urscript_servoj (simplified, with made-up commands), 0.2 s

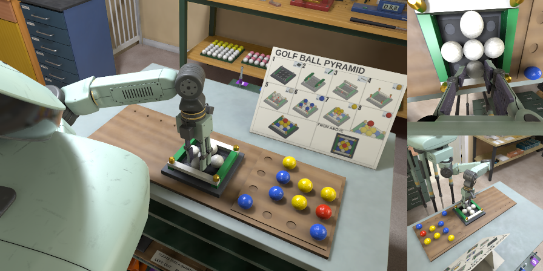R joints -41 100 69 119 68 97 -63, 588 -161 72, -4 -11 -99, -33 -94 12, 38. Torso joints 593. Base. Camera -50 -296 703, 75 14 -64, 22 -98 4
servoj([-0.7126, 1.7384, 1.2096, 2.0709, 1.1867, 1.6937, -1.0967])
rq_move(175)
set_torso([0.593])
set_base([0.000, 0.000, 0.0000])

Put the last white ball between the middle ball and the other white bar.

servoj([-0.7136, 1.7358, 1.2143, 2.0758, 1.1912, 1.6892, -1.0993])
rq_move(194)
